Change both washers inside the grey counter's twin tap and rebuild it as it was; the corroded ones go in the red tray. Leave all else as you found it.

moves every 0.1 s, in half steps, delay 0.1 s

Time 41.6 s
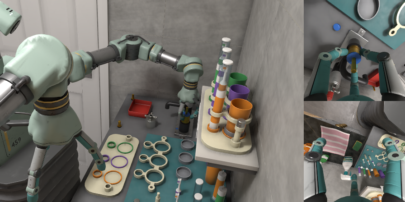C533 R463611358500600500536500593142t500418647i571541647m429541647e426578304 L552686521500600500438500421032t500523646i522486646m481489647e485617542

L497496500500466500500t500488495i483510493m516509492
L497498500500432500500t500487495i483510493m516509491
L496496498500398500500t500486493i481510491m518511489
L497496500500372500500t500486494m517511490
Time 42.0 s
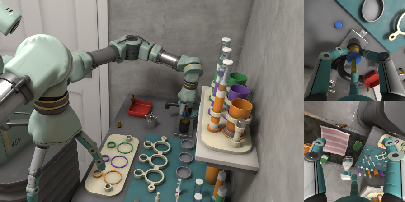C533 R463611358500600500536500593142t500418647i571541647m429541647e426578304 L552686521500600500454500411028t500522646i522489646m483490646e485617542

L497496500500356500500i481509491
L497496500500348500500
L497496500502346499500
L497496500502346499500t500485493i480509491m518512489
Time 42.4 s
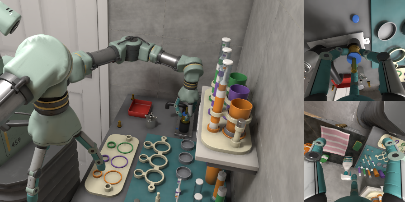C533 R463611358500600500536500593142t500418647i571541647m429541647e426578304 L552686520500600500525500403028t500522646i521489646m483490646e485618542

L497496500502348499500t500483492i478510489m521513487
L496496501500346500500t500481491i476512487m523514485e508504497
L496496501500346500500t500480490i475512486m524515484
L496496501500346500500
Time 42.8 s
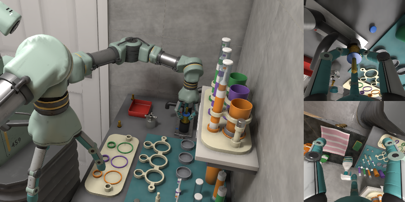C533 R463611358500600500536500593142t500418647i571541647m429541647e426578304 L552686520500600500587500451028t500522646i520489646m482491646e485620543

L496496501500346500500
L496496501500346500500
L494496502500346500500
L494496502501346502500
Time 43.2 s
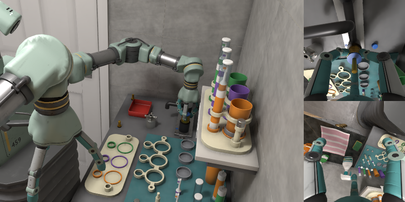C533 R464611358500600500536500593142t500418647i571541647m429541647e426578304 L553686520500600500595500530027t500522646i520489646m482491646e485620543

L494496502501346502500
L494496502500346500500
L493496500500348500500e505504496
L493496500500348500500i478513487m526513484
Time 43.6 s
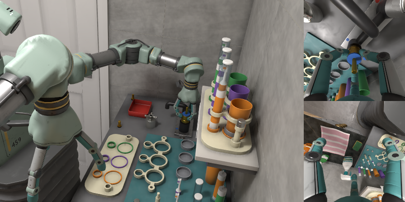C533 R464611358500600500536500593142t500418647i571541647m429541647e426578304 L553686521500600500544500590027t500522646i519488645m481491646e485622543

L494496499498346501500
L494496499498346501500
L494496499500346500500
L494496499500346500500
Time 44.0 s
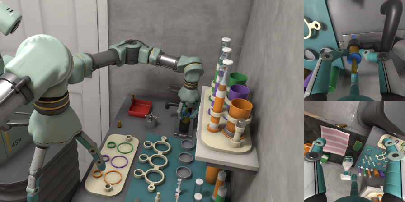C533 R464611358500600500536500593142t500418647i571541647m429541647e426578304 L552686521500600500466500594027t500521645i519488645m481491646e485623543

L494496499501346502500
L494496499498358501500t500488495i486509493m517510491
L494496499500384500500t500498499i497502499m503502499
L494496499500418500500t500501500i500499500m499500500
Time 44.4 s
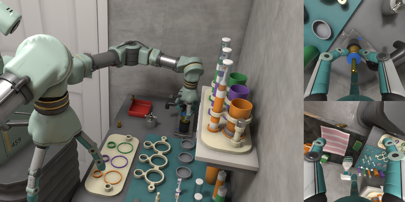C533 R463611358500600500536500593142t500418647i571541647m429541647e426578304 L552686521500600500409500542028t500521646i520488646m481490646e485624543

Lt500503500i501499500m497499500
Lt500504500i502499500m497499500
Lt500505500i503498499m494498499
L499496498500498500500t500505501i504498500m494497500
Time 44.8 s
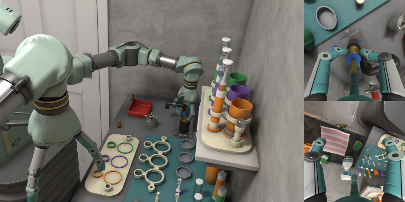C533 R463611358500600500536500593142t500418647i571541647m429541647e426578304 L552686521500600500401500516034t500524646i522486646m479488647e484625543

Lt500504501i504498500m496498500
L498496497i502500501
Lm500499500
L496496498500510500500t500501500
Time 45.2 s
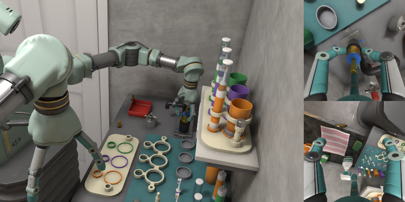C533 R463611358500600500536500593142t500418647i571541647m429541647e426578304 L552686521500600500401500515044t500529647i526484646m474486646e485625543

L497496500500534500500
L497496500500566500500
L497496500500602500500
L496496498500628500500e505488496
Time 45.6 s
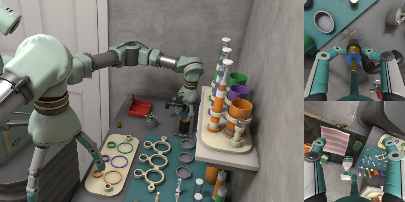C533 R463611358500600500536500593142t500418647i571541647m429541647e426578304 L552686521500600500406500534044t500530647i526485647m474485646e485625543

L496496498500642500500
L496496498500648500500
L497496500500650500500
L497496500500652500500
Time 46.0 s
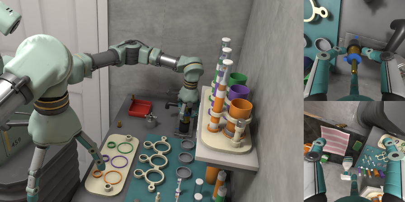C533 R463611358500600500536500593142t500418647i571541647m429541647e426578304 L552686521500600500453500588044t500530647i526485647m474485646e485623543

L497496500500652500500
L499496498500652500500
L499498498500652500500
L496498498500652500500
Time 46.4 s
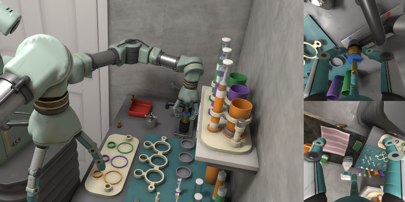C533 R463611358500600500536500593142t500418647i571541647m429541647e426578304 L552686521499600500530500595044t500530647i526485647m474485646e485622543

L496496498500650500500
L496496498500650500500
L497496500500650500500
L497496500500652500500e506488495
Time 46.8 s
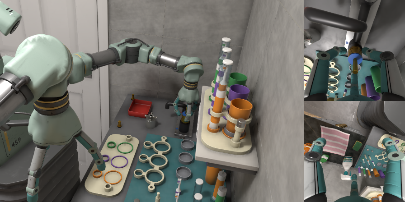C533 R463611358500600500536500593142t500418647i571541647m429541647e426578304 L552686521500600501589500545044t500530647i526485647m474485646e485621543

L497496500500652500500
L497496500500652500500
L497496500500652500500
L496498498500652500500
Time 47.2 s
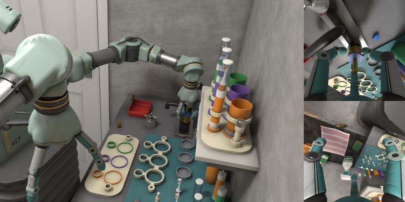C533 R463611358500600500536500593142t500418647i571541647m429541647e426577304 L552686521500600501594500467044t500530647i526485647m474485646e485619543

L496496498500652500500
L496496498500650500500
L497496500500650500500
L497496500500650500500t500495500i496503500m504502500
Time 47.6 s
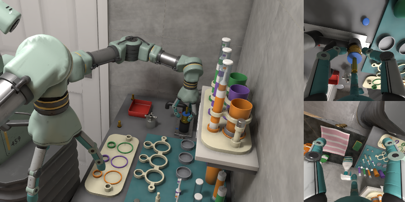C533 R463611358500600500536500593142t500418647i571541647m429541647e426577304 L552686521500600501551500414044t500530647i526485647m474485646e485619543

L497496500500652500500
L499496498500644500500t500495500i495503500m504502500
L499496498500624500500t500495500i495502500m504502500
L497496500500592500500t500495500i495502500m504502500
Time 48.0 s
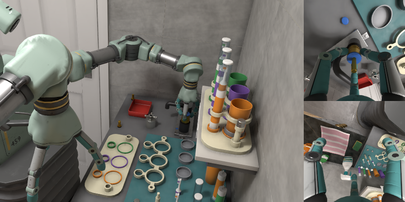C533 R463611358500600500536500593142t500418647i571541647m429541647e426577304 L552686521501600500466500406035t500525647i522488647m478487646e485618543

L497496500500556500500t500501500i495503500m504502500
Li500501499m504503500
Lt500493497i492506496m507504497
L496496498500492500500t500484494i482511490m516509491
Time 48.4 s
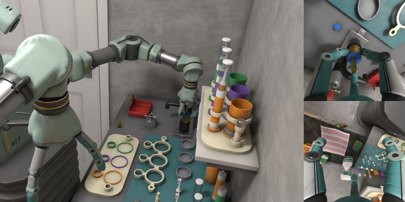C533 R463611358500600500536500593142t500418647i571541647m429541647e426577304 L552686521500600500438500422032t500525647i520487647m480489647e485617543

L495496496500466500500t500480492i477514487m521511488
L496496498500434500500t500484493i480513489m518509490
Re501500502 L496496498500398500500e505498494
L497494500500372500500t500486494
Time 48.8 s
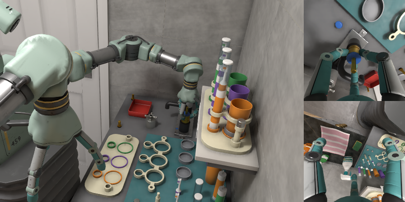C533 R463611358500600500536500593142t500418647i571541647m429541647e426577304 L552686521500600500453500412027t500521646i519488647m482490646e485618543

L497494500500356500500
L497494500500350500500
L497496500500346500500
L497496500500346500500t500484493i478513488m518510490
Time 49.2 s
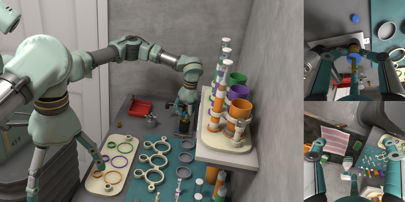C533 R463611358500600500536500593142t500418647i571541647m429541647e426577304 L552686520500600500525500403027t500521646i520488647m482490646e485618543

L498496501502346499500t500482491i476514486m521511488
L498496501500346500500t500480490i473515484m523512486
L497496502500346500500t500479489i473516483m524513485
L497494502500346500500
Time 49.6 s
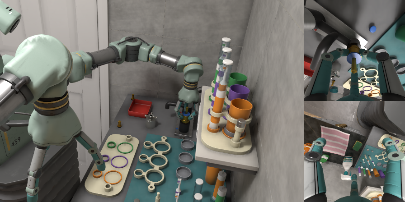C533 R463611358500600500536500593142t500418647i571541647m429541647e426577304 L552686520500600500587500451027t500521646i519488646m482490646e485619543

L495494504501348502500m525512485
L494494502501348502500
L494494502501348502500
L494494502500346500500
